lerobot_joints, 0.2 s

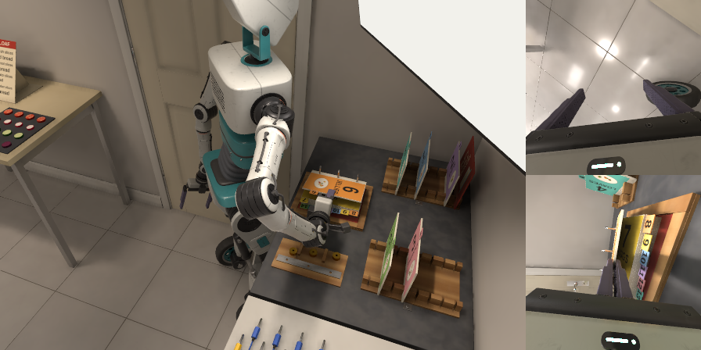R joints 84 122 -146 119 3 47 -61, 232 -290 904, 63 74 -24, -15 -18 -97, 4. L joints -24 20 -50 32 35 -17 -71, -181 326 393, -34 0 -94, 94 3 -34, 128. Torso joints 386. Base. Camera -299 -1128 1860, 24 71 -67, 94 -33 -2
{"right_j1.pos": 84.1, "right_j2.pos": 121.7, "right_j3.pos": -145.6, "right_j4.pos": 119.3, "right_j5.pos": 2.6, "right_j6.pos": 47.2, "right_j7.pos": -61.0, "right_grip.pos": 3, "left_j1.pos": -24.2, "left_j2.pos": 20.4, "left_j3.pos": -49.8, "left_j4.pos": 32.0, "left_j5.pos": 35.5, "left_j6.pos": -16.6, "left_j7.pos": -70.8, "left_grip.pos": 100, "t1.pos": 385.7, "forward.pos": 0.0, "left.pos": 0.0, "turn_left.pos": 0.0}

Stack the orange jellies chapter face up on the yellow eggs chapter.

{"right_j1.pos": 84.1, "right_j2.pos": 121.8, "right_j3.pos": -145.6, "right_j4.pos": 119.4, "right_j5.pos": 2.6, "right_j6.pos": 47.1, "right_j7.pos": -61.0, "right_grip.pos": 33, "left_j1.pos": -24.2, "left_j2.pos": 20.4, "left_j3.pos": -49.8, "left_j4.pos": 32.0, "left_j5.pos": 35.5, "left_j6.pos": -16.5, "left_j7.pos": -70.8, "left_grip.pos": 100, "t1.pos": 385.7, "forward.pos": 0.0, "left.pos": 0.0, "turn_left.pos": 0.0}
